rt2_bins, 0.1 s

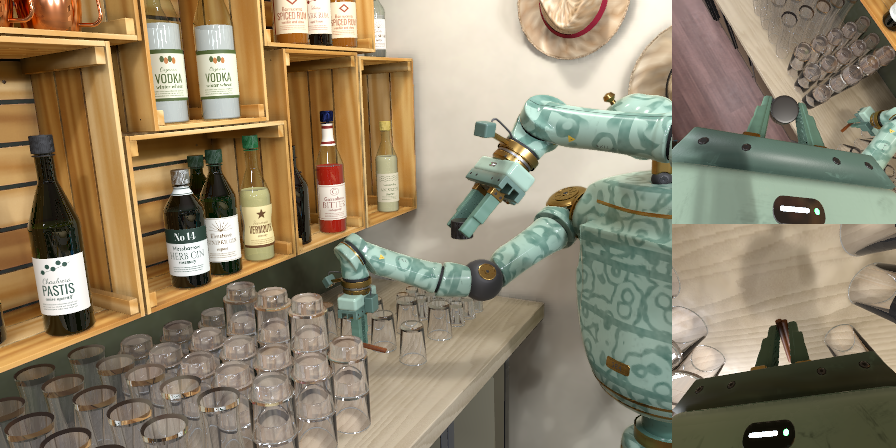R 596 -316 79, -2 2 -100, -76 -65 0, 14. L 568 69 418, 67 -9 -73, -12 -99 1, 33. Camera 1080 865 630, -34 -92 -21, -93 36 -6

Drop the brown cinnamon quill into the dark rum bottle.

0 129 123 149 118 119 129 228 128 128 128 128 128 128 193
